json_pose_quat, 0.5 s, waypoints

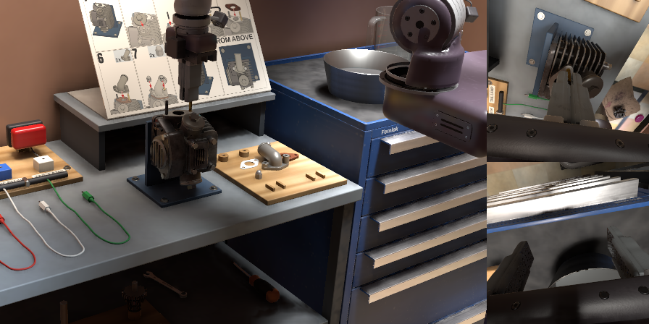R 313 -155 222, 0 0 -100, 0 100 0, 94. L 435 397 202, -1 0 -100, -99 -13 1, 4. Base. Camera -792 1210 703, 72 -56 -40, -59 -80 6
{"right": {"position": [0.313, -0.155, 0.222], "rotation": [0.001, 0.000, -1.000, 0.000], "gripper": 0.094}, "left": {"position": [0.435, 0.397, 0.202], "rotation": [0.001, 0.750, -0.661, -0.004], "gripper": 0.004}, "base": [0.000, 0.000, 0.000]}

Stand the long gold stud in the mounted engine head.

{"right": {"position": [0.314, -0.154, 0.222]}, "left": {"position": [0.438, 0.397, 0.208], "rotation": [0.001, 0.631, -0.776, -0.003], "gripper": 0.000}}
